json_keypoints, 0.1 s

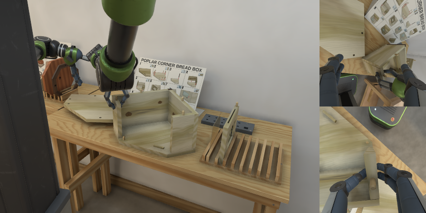R 622 21 156, -2 2 -100, -50 87 3, 16, tips 0 -18 145, 12 15 147, -12 15 146. L 708 175 260, 26 -57 -78, 5 -80 60, 126, tips 0 75 145, 12 -74 147, -12 -74 147. Base. Camera -421 -355 654, 90 15 -42, 18 -98 2
{"right": {"points": [624.3, 18.9, 275.9, 630.6, 5.8, 155.4, 612.7, 36.7, 156.5], "thumb": [0.0, -17.7, 144.7], "index": [11.5, 14.9, 146.7], "middle": [-11.5, 15.1, 146.3]}, "left": {"points": [677.2, 243.4, 353.3, 711.9, 116.4, 304.1, 704.7, 232.8, 215.9], "thumb": [0.0, 75.2, 145.4], "index": [11.5, -74.1, 146.5], "middle": [-11.5, -74.1, 146.5]}, "base": [0.0, 0.0, 0.000]}

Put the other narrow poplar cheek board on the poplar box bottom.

{"right": {"points": [624.3, 18.7, 274.8, 631.8, 3.6, 154.3, 611.5, 38.6, 155.4], "thumb": [0.0, -20.7, 144.7], "index": [11.5, 17.9, 146.7], "middle": [-11.5, 18.1, 146.3]}, "left": {"points": [677.5, 243.4, 353.2, 712.1, 116.5, 303.9, 704.9, 232.8, 215.8]}, "base": [0.1, 0.0, 0.000]}
